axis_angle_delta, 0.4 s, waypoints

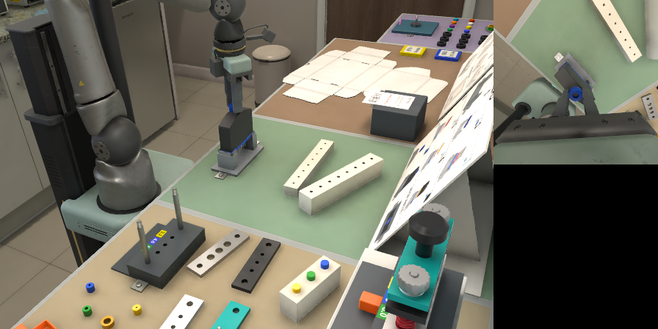R 310 112 147, -1 0 -100, 79 -62 -1, 25. Camera 824 -751 623, -42 73 -54, 88 46 -6

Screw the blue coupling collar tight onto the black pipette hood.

position: 0.0 0.0 -0.2; rotation: -0.03 -0.02 -1.00 13.9; gripper: 4.0
